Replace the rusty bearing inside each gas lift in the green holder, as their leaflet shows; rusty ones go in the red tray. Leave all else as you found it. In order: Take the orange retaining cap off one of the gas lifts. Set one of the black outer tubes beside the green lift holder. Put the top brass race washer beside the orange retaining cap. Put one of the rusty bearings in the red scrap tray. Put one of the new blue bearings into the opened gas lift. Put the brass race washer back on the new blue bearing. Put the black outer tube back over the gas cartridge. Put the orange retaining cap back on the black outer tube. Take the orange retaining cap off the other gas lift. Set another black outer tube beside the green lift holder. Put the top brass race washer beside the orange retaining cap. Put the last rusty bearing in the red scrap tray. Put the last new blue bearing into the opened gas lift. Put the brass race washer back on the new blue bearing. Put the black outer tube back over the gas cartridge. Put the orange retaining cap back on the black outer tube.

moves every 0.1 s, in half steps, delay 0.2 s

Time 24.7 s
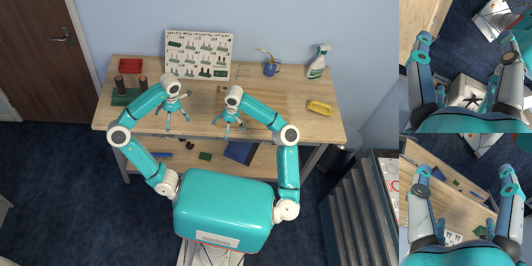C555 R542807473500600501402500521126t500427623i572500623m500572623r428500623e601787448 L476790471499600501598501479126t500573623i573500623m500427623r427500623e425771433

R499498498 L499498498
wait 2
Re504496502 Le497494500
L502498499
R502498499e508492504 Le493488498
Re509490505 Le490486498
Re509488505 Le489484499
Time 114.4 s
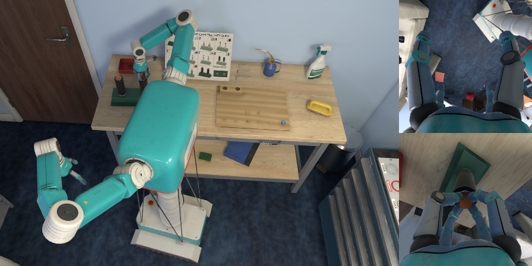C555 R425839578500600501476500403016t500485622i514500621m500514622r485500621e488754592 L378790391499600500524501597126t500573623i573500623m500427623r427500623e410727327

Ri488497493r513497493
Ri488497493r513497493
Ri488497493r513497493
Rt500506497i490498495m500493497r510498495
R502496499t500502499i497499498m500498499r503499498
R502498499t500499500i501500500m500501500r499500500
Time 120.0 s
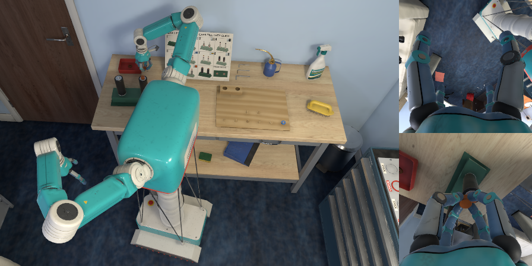C555 R431828586500600500476500403015t500486622i514500622m500515623r485500623e495745588 L378790391499600499524501597126t500573623i573500623m500427623r427500623e410727327

R581560517
R572568516
R564576512
R554584510
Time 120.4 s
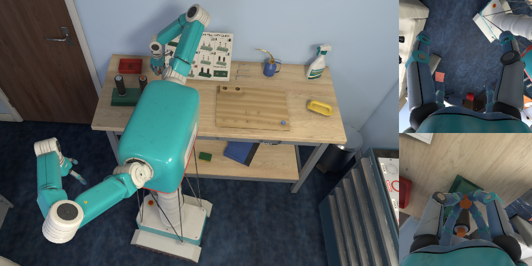C555 R449841589500600500476500403015t500486622i514500622m500515623r485500623e502738581 L378790391499600499524501597126t500573623i573500623m500427623r427500623e410727327

R545588507
R536592507
R527596504
R518590503
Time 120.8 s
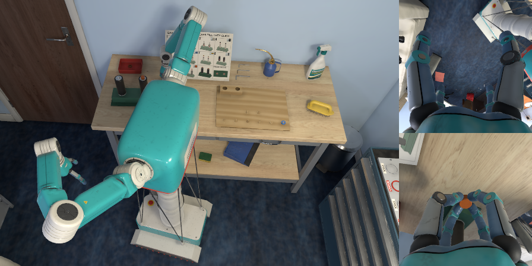C555 R461860591500600500477500403015t500486622i514500622m500515622r485500623e499743585 L378790391499600500524501597126t500573623i573500623m500427623r427500623e410727327

R511578501
R504558499
R502536499
R500518500
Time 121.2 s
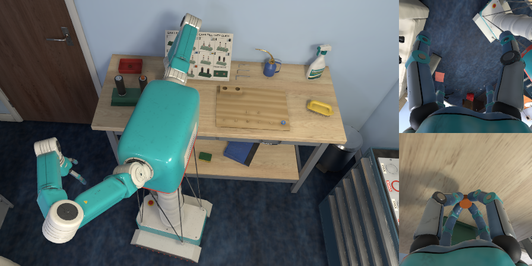C555 R464879591500600500477500403015t500486622i514500622m500515622r485500623e493758592 L378790391499600500524501597126t500573623i573500623m500427623r427500623e410727327

R500506500
hold
hold
Rt500508496i490499495m500488494r511499494
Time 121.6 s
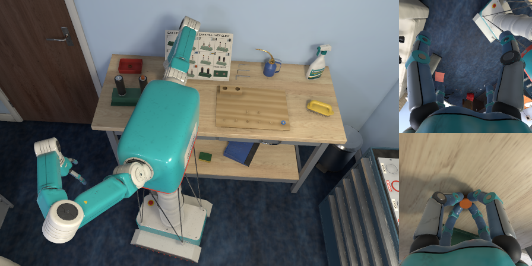C555 R464884592500600500477500403015t500486622i514500622m500515622r485500623e491763594 L378790391499600499524501597126t500573623i573500623m500427623r427500623e410727327

Rt500503499i497500499m500496499r504500499
R500494500t500499500i501500500m500501500r499500500
Rt500498500i502500500m500502500r498500500
Rt500497500i503500500m500503500r497500500
Rt500496500i504500500m500504500r496500500
Rt500488500i512500500m500512500r488500500
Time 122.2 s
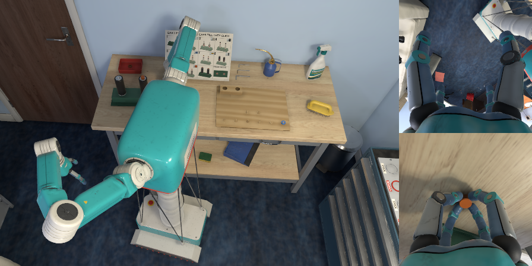C555 R464883592500600500477500403019t500484623i516500623m500517623r483500623e491763594 L378790391499600499524501597126t500573623i573500623m500427623r427500623e410727327

Rt500481500i520500500m500519500r481500500
Rt500481500i520500501m500520500r481500500
hold
Rt500494500r493500500
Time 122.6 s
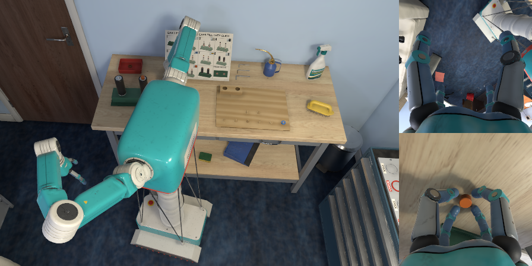C555 R464883592500600500477500403041t500472623i526500623m500527623r473500623e491763594 L378790391499600499524501597126t500573623i573500623m500427623r427500623e410727327

hold
Ri502500500
hold
R501492502
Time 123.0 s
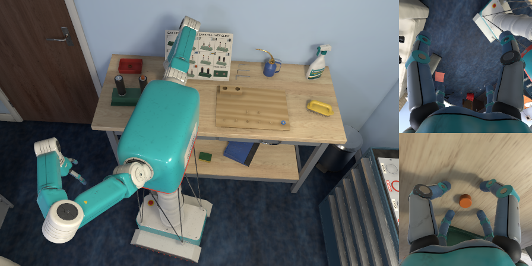C555 R464883592500600500477500403068t500460623i540500623m500541623r460500623e491763594 L378790391499600499524501597126t500573623i573500623m500427623r427500623e410727327

R500472500
R500450500
R497426500
R492406496
R483398495
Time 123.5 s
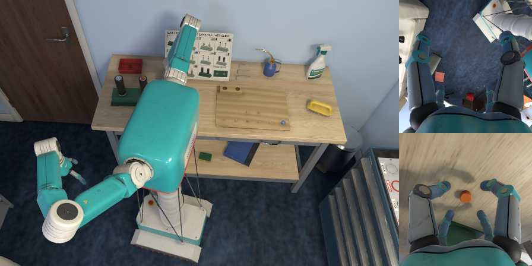C555 R464878592500600500477500403068t500460623i541500623m500541623r460500623e493758593 L378790391499600499524501597126t500573623i573500623m500427623r427500623e410727327

R476400496
R468404495
R460406492e529464469
R448410490
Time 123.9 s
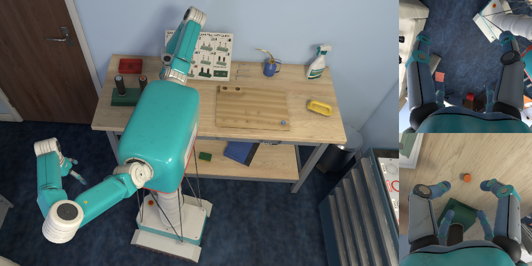C555 R460857591500600501476500403068t500460623i541500623m500541623r460500623e498743585 L378790391499600499524501597126t500573623i573500623m500427623r427500623e410727327

R441416488
R433424487
R425432487
R418440484
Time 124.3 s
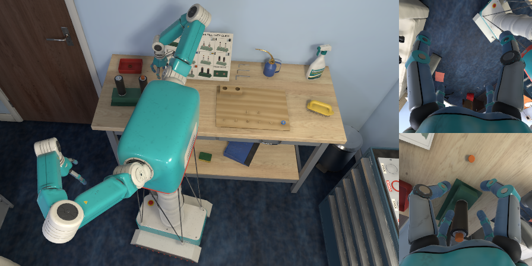C555 R449838589500600500477500403068t500460623i541500623m500541623r460500623e503737580 L378790391499600499524501597126t500573623i573500623m500427623r427500623e410727327

R414448483
R409458484
R405468482
R402478482498500501500
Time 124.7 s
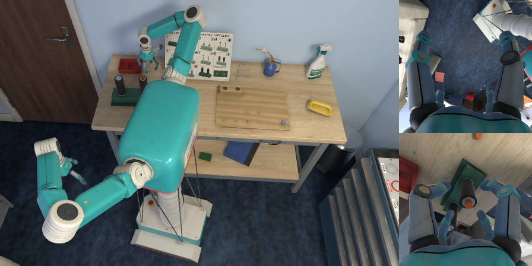C555 R432825586500600500477500403068t500460623i541500623m500541623r460500623e498743585 L378790391499600499524501597126t500573623i573500623m500427623r427500623e410727327

R402490482
R404504480
R407518481
R419534483
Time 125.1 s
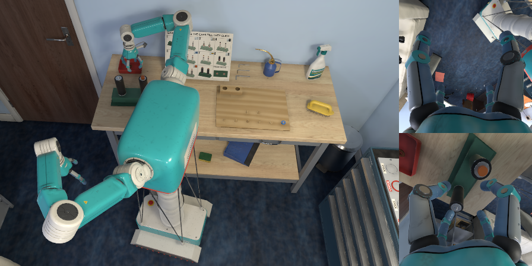C555 R410820582500600499477500403068t500460623i541500623m500541623r460500623e481758594 L378790391499600500524501597126t500573623i573500623m500427623r427500623e410727327

R436546485
R462548492
R483542495
R497522497
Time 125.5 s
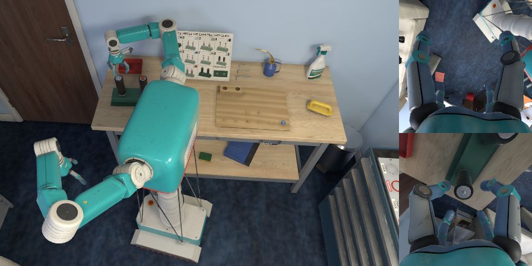C555 R392828578500600500477500403068t500460623i541500623m500541623r460500623e462772596 L378790391499600500524501597126t500573623i573500623m500427623r427500623e410727327

R502506499500502500500
hold
R503496500500500500500
R503498500t500501500i499500500m500499500r501500500
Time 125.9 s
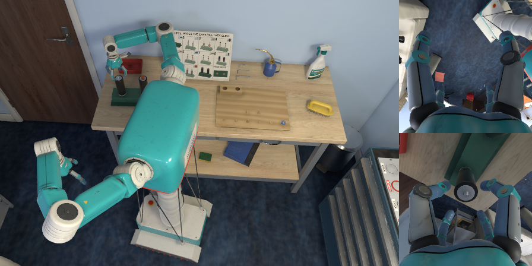C555 R390834578500600500476500403068t500460623i541500623m500541623r460500623e459775595 L378790391499600499524501597126t500573623i573500623m500427623r427500623e410727327

R503512500t500505499i493500499m500493499r507500499
R504528499t500501500i499500500m500499500r501500500
R503538500e497508500
R502540499i502500500e493512498
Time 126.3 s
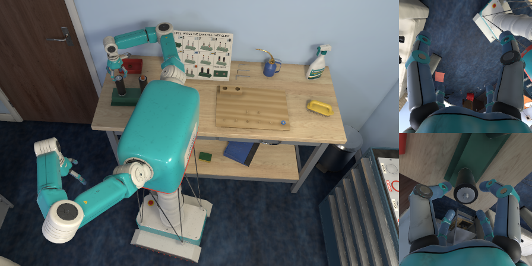C555 R390837578500600500476500403062t500462623i538500623m500538623r463500623e460776595 L378790391499600499524501597126t500573623i573500623m500427623r427500623e410727327

R500536500m500501500
R502532499
R502518499
hold
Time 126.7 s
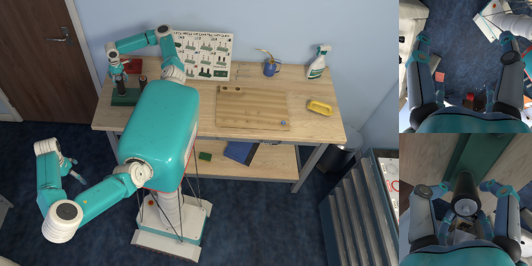C555 R390845578500600500476500403065t500461623i539500623m500539623r461500623e459779595 L378790391499600499524501597126t500573623i573500623m500427623r427500623e410726327

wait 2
Rt500508500i492500500m500492500r509500500
Rt500512500i488500500m500488500r512500500
Rt500512500i488500500m500488500r512500500
Rt500508500i492500500m500491500r505500500
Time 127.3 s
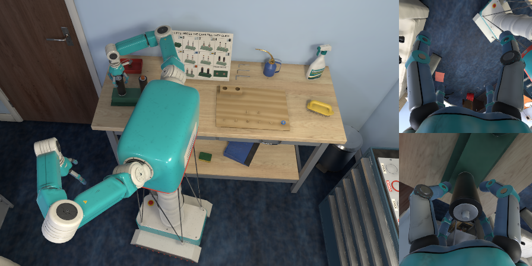C555 R390847578500600500476500403062t500463623i538500623m500538623r463500623e459780595 L378790391499600499524501597126t500573623i573500623m500427623r427500623e410726327

Rt500504498i494500498m500494498r507500497
Rt500510495i486500494m500485494r516500493
Rt500515493i478500490m500477490r524500489
hold
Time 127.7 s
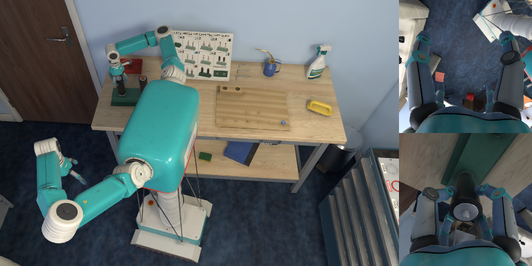C555 R390847578500600500476500403045t500472623i529500623m500530623r471500623e459780595 L378790391499600499524501597126t500573623i573500623m500427623r427500623e410726327

Rm500479491r522500491
hold
R503484500
R503466500
R500438500
R502414499
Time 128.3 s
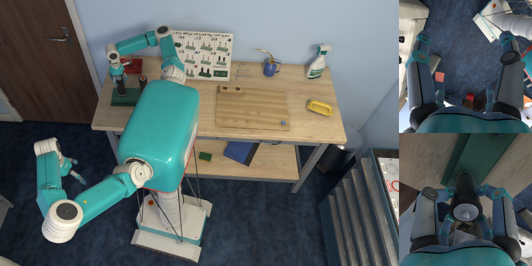C555 R390847578500600500476500403043t500472622i528500623m500529623r472500623e459780595 L378790391499600499524501597126t500573623i573500623m500427623r427500623e410726327

R502398499
R503392500
R502396499
R502410499
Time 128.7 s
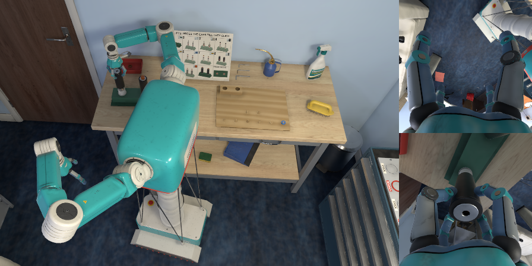C555 R390831578500600500476500403043t500472622i528500623m500529623r472500623e460773595 L378790391499600499524501597126t500573623i573500623m500427623r427500623e410726327

R505432491
R511448473
R518466449
R524484431
